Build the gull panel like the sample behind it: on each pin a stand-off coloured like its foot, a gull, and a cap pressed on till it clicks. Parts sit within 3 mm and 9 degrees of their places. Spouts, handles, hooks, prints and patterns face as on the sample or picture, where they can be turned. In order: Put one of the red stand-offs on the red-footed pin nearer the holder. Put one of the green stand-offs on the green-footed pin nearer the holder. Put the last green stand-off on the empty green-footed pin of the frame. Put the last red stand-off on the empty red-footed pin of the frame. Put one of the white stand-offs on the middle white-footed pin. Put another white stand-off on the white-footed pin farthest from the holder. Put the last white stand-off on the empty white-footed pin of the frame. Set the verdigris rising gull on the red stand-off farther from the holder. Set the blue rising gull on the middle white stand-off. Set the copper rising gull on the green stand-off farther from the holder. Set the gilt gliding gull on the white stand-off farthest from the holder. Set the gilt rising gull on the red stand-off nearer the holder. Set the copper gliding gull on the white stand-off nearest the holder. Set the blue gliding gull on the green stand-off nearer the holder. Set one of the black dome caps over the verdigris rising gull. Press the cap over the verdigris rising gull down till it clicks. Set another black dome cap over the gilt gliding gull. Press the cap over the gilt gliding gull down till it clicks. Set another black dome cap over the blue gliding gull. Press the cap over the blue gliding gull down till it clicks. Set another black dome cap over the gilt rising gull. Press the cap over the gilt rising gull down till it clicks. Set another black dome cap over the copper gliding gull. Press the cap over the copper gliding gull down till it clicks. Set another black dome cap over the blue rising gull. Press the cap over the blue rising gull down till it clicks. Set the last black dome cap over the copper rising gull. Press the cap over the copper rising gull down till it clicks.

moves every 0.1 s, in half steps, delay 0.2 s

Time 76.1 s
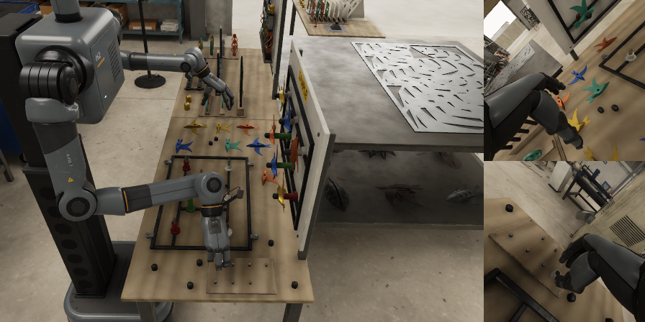C538 R498714407502600495519495402027t517525623i525568624m506568624r487540567e405662410 L483688588500600500401500516096t517513622i529394623m506393625r482393621e370641591

R498508502498500500500
R498516502496498498500
R498522502
R498524500498500500500
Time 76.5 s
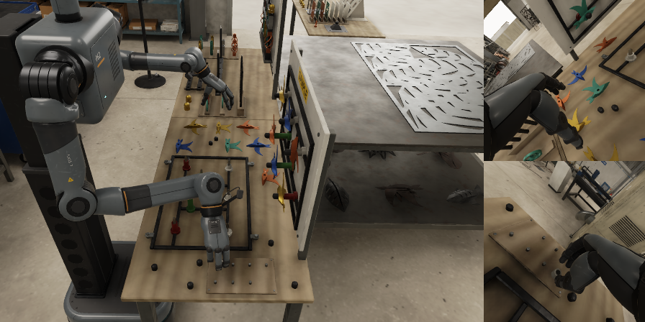C538 R497716408503600494519494402027t517525623i525568624m506568624r487540567e405662410 L483688588500600500401500516096t517513622i529394623m506393625r482393621e370641591

R500520500
R502512500t500501500i500498500m500498500
R500506500t500504500i500496500m500496500
R500504500m500496500
